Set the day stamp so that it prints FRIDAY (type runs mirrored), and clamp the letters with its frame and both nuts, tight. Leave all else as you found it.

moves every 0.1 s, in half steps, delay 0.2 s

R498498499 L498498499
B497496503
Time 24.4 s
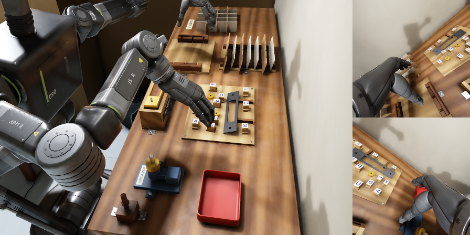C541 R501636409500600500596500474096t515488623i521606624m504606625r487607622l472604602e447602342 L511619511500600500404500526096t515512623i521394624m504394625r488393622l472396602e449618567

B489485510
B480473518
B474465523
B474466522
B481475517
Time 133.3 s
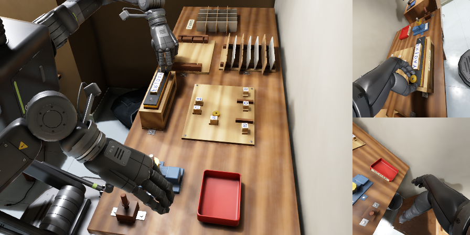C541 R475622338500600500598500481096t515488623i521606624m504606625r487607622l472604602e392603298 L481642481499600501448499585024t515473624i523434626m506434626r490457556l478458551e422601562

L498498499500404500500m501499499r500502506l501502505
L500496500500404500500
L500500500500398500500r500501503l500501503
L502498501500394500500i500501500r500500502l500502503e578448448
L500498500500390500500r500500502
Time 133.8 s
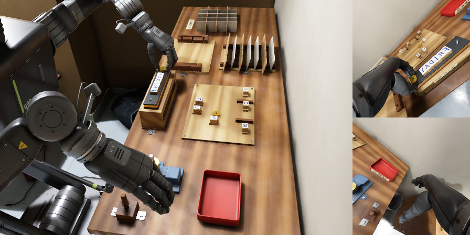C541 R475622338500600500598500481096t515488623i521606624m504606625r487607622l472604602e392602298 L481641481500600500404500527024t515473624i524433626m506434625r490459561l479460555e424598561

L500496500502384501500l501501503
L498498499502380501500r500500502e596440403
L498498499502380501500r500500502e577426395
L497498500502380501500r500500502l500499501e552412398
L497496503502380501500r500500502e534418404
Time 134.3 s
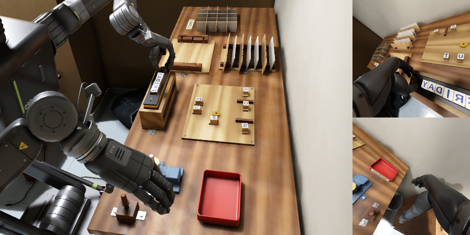C541 R475622337500600500598500481096t515488623i521606624m504606625r487607622l472604602e392602298 L481642480500600499431499427024t515473624i523434626m507434625r490460564l479462559e448581539

L497496503502394501500e522442425
L499498502502418501500
L499500502500436500500e514490467
L497502503500446500500e502470463
L496502502500450500500t500496500i500505500m500503500e483428438
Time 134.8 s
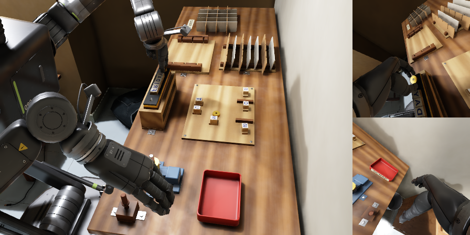C541 R475622337500600500598500481096t515488623i521606624m504606625r487607622l472604602e392602298 L481641480500600500502500400024t515473624i523434626m507434625r490460566l479461559e453569523

L497498500500456500500t500499500i500506500m500505500e475416426
L499498502500468500500t501500500i500506499e479436437
Li500502499m500505500
L500500503499508502500m500505500
L499500502499552502500t501498500i500502500m499500500e500516531
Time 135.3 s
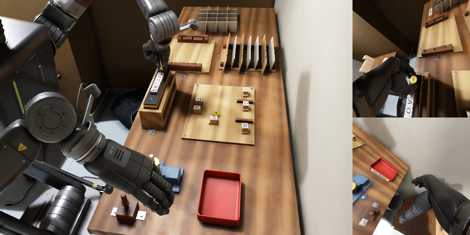C541 R475622337500600500598500481096t515488623i521606624m504606625r487607622l472604602e392602298 L481642480500600500538500408020t514473624i524438626m507439625r490460566l479461559e450555509

L499498502498592499500t501492499i499504499m500501499r500500499e497530562
L499500502498614499500t500487497i499507498m500503498r500500497l500500497e490540582
L499500502498620499500t500485496i498509497m500505497l501500497e483548591
L499498502500622500500t499486496r500500497e476564604
L500498500501622498500t499486496i498510497m500506498r500500497l501499498e462574614
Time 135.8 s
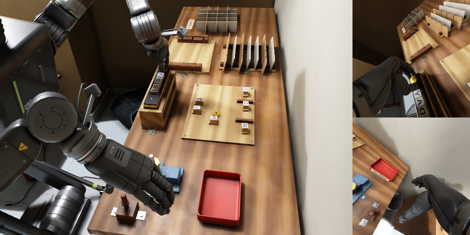C541 R475622337500600500598500481096t515488623i521606624m504606625r487607622l472604602e392602298 L481642481499600499476499403017t516471624i524438626m506440625r490460564l479461558e449559519

L500498500498622499500l500500498e445592620
L499498502498620499500r500500497l500500498
L499498502498616499500m500507497r500500497l500500498
L497498500501612498500
L497498500501604498500i499509497r500499497l500499498
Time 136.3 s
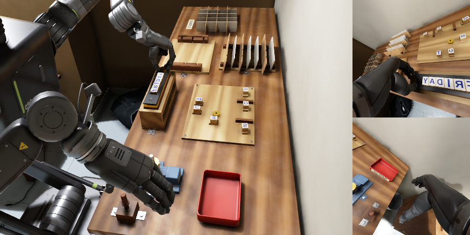C541 R475622338500600500598500481096t515488623i521606624m504606625r487607622l472604602e392602298 L481642481499600499402499482016t515471624i524439626m506440625r490460560l479460554e434583552

L497498500500598500500
L497498500499594502500
L497498500499594502500r499499499l500499499
L497498500497594500500
L497498500499596502500
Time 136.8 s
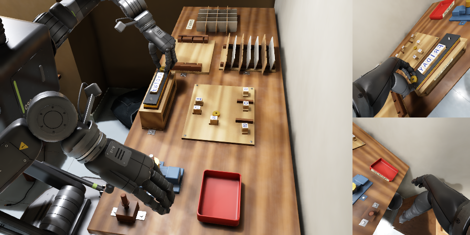C541 R475622338500600500598500481096t515488623i521606624m504606625r487607622l472604602e392602298 L481642480500600501423499563016t515470624i525439626m506440625r490459557l478459552e420597562

L497498500499596502500r500499499e532498490
L496498499499600502500e550500479
L496498499500608503500
L496498499500608503500t500491498i498507498m500505498
L496498499499572502500t500497499i500502499m500502499
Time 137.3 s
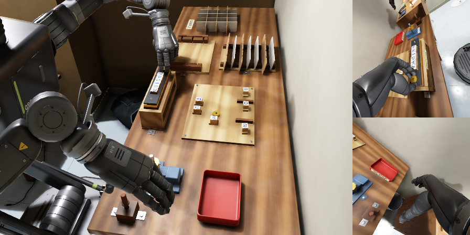C541 R475623337500600500598500481096t515488623i521606624m504606625r487607622l472604602e392603298 L481642480501600500497500600016t514470624i525439626m506439625r490458556l478458551e428598558

L496498499499530502500t500501500i500499500m500499500
Lt500501500i500499500m500498500
Lt500502500i500498500m500497500
Lt500502500i500498500m500497500
Lt500502500i500498500m501496500
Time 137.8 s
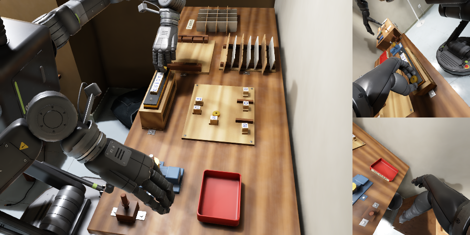C541 R475622338500600500598500481096t515488623i521606624m504606625r487607622l472604602e392603298 L481642481501600499529501596020t515473624i525436626m506438625r490458556l478458551e435596555

Lt499500500
Lt500499500
Lt500499500m500497501
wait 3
L500482497502496501500t500503500i500496500m501494500r500501501l500500501
L506466492502488501500t500505500i499494500m501491500r500501504
L530466473500468500500m500493500l501502505
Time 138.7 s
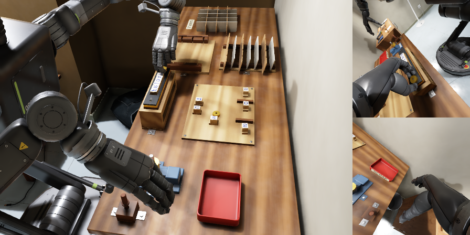C541 R475622338500600500598500481096t515488623i521606624m504606625r487607622l472604602e392603298 L481642480500600499529500596023t515473624i525435626m506435625r490458556l478458551e435596555

L555480451500446500500m499499500r500501507l500501503
L571492441500434500500l501503504
L573496438500430500500r500501505l501502503
L574498437500428500500m500501500r500500502l501501503e537468463
L573496435498428499500r500500502e539458455
